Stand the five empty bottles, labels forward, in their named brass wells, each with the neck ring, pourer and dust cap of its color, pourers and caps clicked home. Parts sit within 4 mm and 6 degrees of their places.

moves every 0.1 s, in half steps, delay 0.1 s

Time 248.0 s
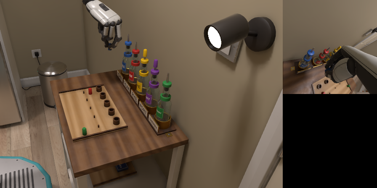C534 R472610519501600499591499459004t521553676i534578679m509577678r486561580l469560572e365521462

R556442560501496499500
R556444560501494499500
R556448560
R550460555503496497500
R532492533
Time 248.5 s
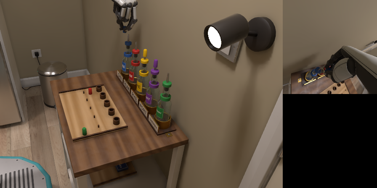C534 R488596536501600498593499462004t521553676i534578679m509577678r486561580l469560572e378533475

R515516514501498499500
R504518501
Rt502512496i498491496m500495497r500501499
hold
Rm500495498
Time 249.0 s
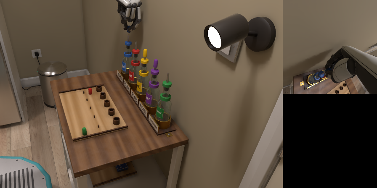C534 R490599538501600499593498463004t521552676i534578678m509577677r486562579l469560572e380536476

Rt502513496i498492497
hold
hold
R498498496
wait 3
R497502497500500497500
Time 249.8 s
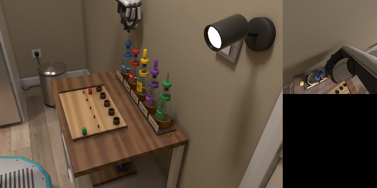C534 R490599538501600499593498463004t521552676i534578678m509577678r486562579l469560572e380535476

R494508497498500496500
R494512497498500496500
R497516497
R498522496
R498528496
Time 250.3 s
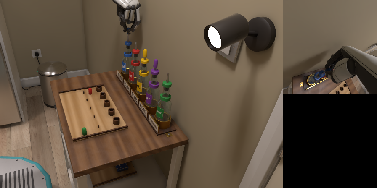C534 R489602538504600498593496463004t521552676i534578678m509577678r486562579l469560572e378534476

R499530499
R499530499
R497530497
R498534496t503514496
R498534496499500501500t503516495i498491497m499494497
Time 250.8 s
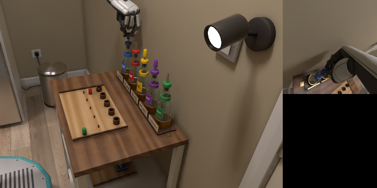C534 R489608538505600498593495463004t522552676i534578678m509577677r486562579l469560572e379535476

R497520497t503518494i498490496
R497502497t502519494
R498488496
R498480496
R499472499t502515495i497491497
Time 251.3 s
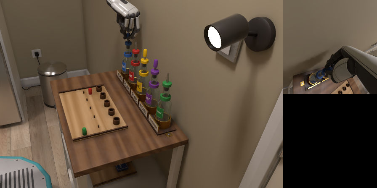C534 R489610538504600498593496463003t522553676i535578678m509577677r486562579l469560572e379535476

R499470499t502517494i497490496
R500478497t502518494i497489496m500493497
R500484497t501512496i498491497m500496498
Rt501514496m500495498
Rt501516494i497490496m500494497
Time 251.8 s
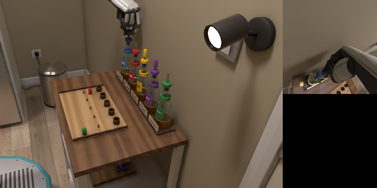C534 R489605538504600498593495463004t522552676i534578678m509577678r486562579l469560572e378534476

Rt502518494i497489496m499493497
R497498497
R498502496500498500500
R498504496500496500500m500493497
R500506497500494500500
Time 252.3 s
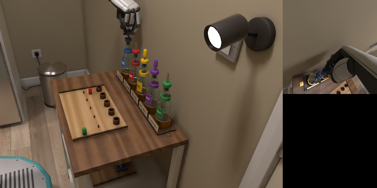C534 R489606538504600497593495464003t522553676i534578678m508577678r486562579l469560572e378534476

R500506497500494500500
R498506496500494500500
R498506496501494499500
R498504496503494500500
R497506497
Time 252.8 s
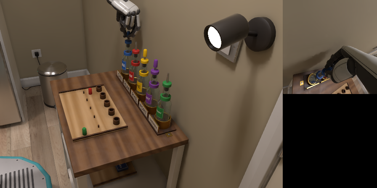C534 R489608538504600498595495470003t522552676i534578678m509577678r486562579l469560572e378533474

R500506497500496500500
R500506497500494500500
R498502496
hold
hold
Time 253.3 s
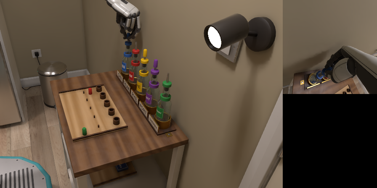C534 R489610538504600498596496474003t522552676i534578678m508577678r486562579l469560572e377532474

hold
R500502497t500509497i498494498m500497498
Rt501500500i500499500m500499500
Rt500499500i500501500m500501500
Rt500499500i500502500m500502500
Rt500499500i500503500m500503500
R499500499t500498500i500503500m500503500
Rt500492500i500509500m500511501r500497504l501497503
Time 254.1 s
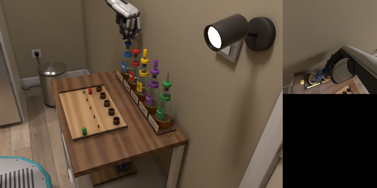C534 R489611538504600498596496473010t522549677i534581678m509580677r486562579l469560572e377532474

Rt500490500i500510500m500511501r500498504l500498504
Rt500494500m500509500r500497509l501497508
Rt499499500r500499506l500499505
Ri499501500
Rr500500503l501500502
